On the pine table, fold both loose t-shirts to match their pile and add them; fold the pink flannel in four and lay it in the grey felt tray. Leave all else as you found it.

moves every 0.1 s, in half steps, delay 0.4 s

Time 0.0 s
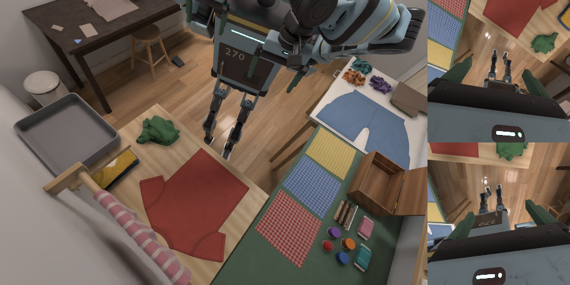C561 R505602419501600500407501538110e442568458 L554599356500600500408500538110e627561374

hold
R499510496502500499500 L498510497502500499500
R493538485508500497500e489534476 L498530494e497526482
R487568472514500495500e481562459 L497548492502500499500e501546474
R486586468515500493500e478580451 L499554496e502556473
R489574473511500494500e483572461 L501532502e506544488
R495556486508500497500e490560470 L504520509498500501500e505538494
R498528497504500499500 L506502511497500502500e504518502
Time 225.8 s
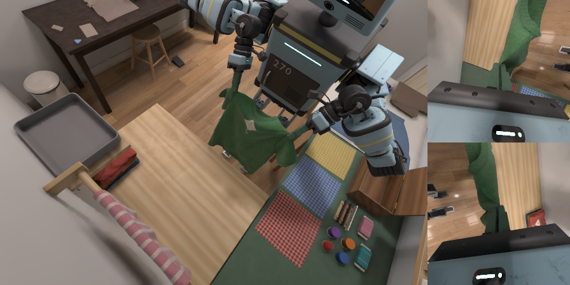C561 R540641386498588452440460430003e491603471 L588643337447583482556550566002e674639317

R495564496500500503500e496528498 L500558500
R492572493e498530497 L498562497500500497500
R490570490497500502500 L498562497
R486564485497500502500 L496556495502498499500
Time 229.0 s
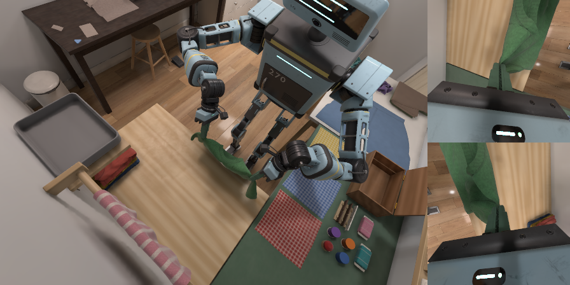C561 R513688357492588453441458431003e489646454 L566688312455588485559542569002e662668318

R500534500e500568493 L500534500e494548495
R499534498498500501500e500566493 L499534498498500501500e494546495
R499528498e501564492 L499528498e492544493
R500516500498500501500e503554490 L500514500e492532493
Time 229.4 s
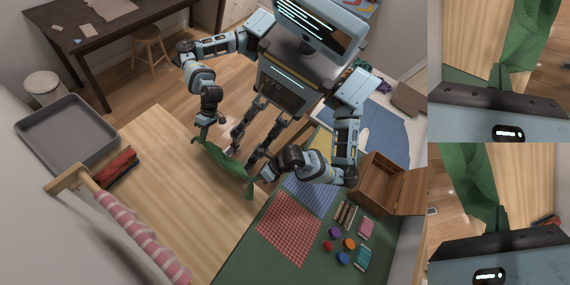C561 R513695357492588453441458431003e488661453 L566695311455588484559543569002e661679317

R500502500e504530492 L500502500e495514496
Re503510498
L500500500500500500500
hold
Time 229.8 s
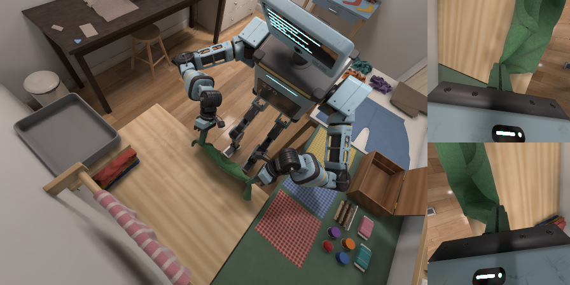C561 R513701356492587452442457431003e488674451 L566701311454587484558543569002e659688315

hold
hold
hold
hold
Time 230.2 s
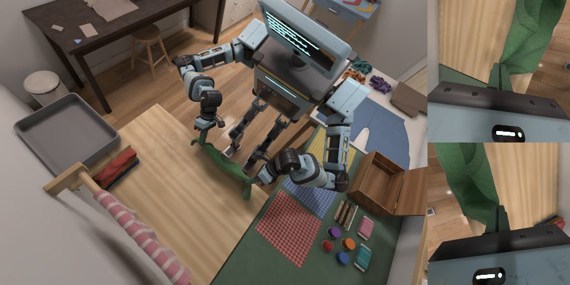C561 R513701356491587452442456431003e489675451 L566701311454587483558544568002e659688315

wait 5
B502500500
B510500500
B523500500
B538500500
B549500500
B557500500
